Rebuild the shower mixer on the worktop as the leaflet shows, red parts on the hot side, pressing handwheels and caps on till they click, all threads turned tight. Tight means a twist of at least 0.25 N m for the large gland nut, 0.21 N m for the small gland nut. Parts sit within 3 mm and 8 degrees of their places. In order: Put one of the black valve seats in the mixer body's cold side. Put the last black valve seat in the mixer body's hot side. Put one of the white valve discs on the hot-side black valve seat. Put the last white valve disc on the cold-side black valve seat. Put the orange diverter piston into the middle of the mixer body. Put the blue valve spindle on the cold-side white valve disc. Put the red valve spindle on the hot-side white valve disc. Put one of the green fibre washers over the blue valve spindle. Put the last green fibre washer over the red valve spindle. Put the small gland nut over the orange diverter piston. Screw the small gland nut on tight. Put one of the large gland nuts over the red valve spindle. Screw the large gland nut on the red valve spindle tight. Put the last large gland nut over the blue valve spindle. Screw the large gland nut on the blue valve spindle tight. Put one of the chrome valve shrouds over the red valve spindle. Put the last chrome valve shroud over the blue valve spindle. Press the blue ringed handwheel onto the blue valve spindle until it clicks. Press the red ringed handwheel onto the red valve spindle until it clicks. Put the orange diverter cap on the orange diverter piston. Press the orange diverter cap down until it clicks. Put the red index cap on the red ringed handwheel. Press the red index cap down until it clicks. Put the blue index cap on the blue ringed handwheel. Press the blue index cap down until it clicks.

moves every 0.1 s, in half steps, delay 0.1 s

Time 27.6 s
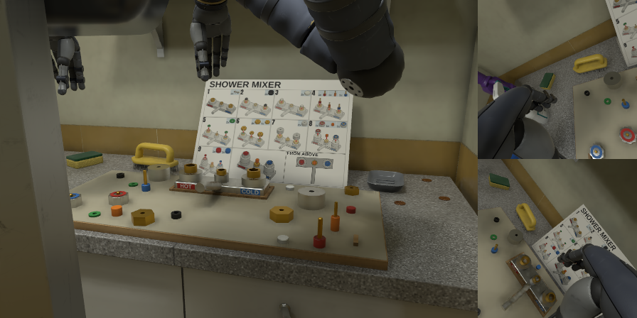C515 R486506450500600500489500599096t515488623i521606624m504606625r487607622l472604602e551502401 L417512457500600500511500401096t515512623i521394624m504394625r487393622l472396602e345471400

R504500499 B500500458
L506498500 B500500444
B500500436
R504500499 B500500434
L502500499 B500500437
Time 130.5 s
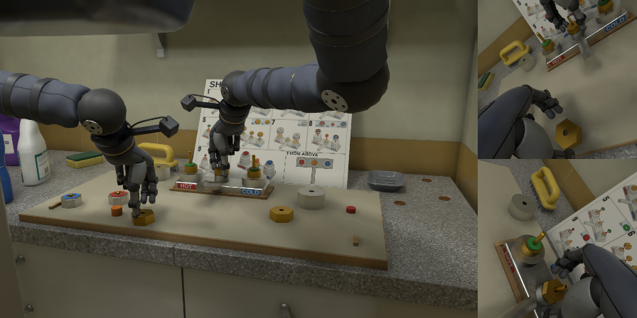C515 R491563478501600500464500593048t515515624i524578625m507578625r490540566l479539560e542505388 L455567432500600500491500400054t515488624i524419625m506419625r490460566l479461559e374501415

R500498500501422502500t500504500i500496500m500495500e507456538
R502498499501424502500t500504500i500496500m500495500
R501496502501446502500t500504500i500496500m500495500
Rt500504500i500496500m500495500
Rt500504500i500496500m500495500
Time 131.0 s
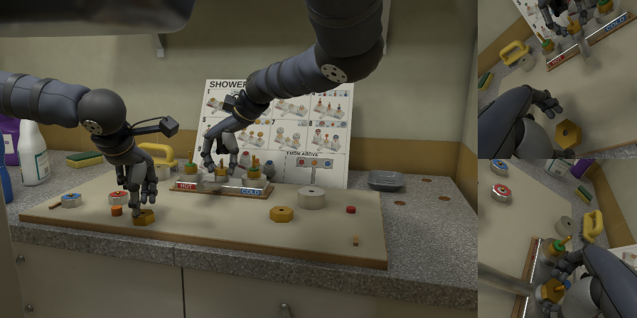C515 R492563478500600500414500552035t515521624i524571625m507570625r490540566l479539560e541496397 L455567432500600500491500400054t515488624i524419625m506419625r490460566l479461559e374501415

R501500497500500500500t500499500i500496500m500495500
Ri500496500m500495500
R500500500i500496500m499500500
Rt500502500i499500500m500498499
Rt501514498i499496499m500494498r500500499l500500499
